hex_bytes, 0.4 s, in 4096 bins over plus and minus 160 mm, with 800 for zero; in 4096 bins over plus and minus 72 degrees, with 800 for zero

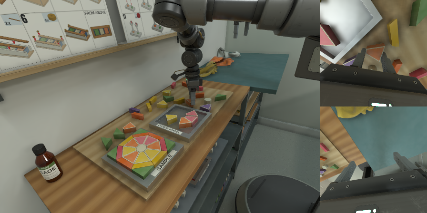R 485 146 1113, 0 100 0, 77 0 63, 110. L 123 376 738, 0 100 0, 3 0 100, 44. Base. Camera 420, -5 47 88, 100 10 0

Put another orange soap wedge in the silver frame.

80080080080080080000088975F64D7FD8017519FE800800800
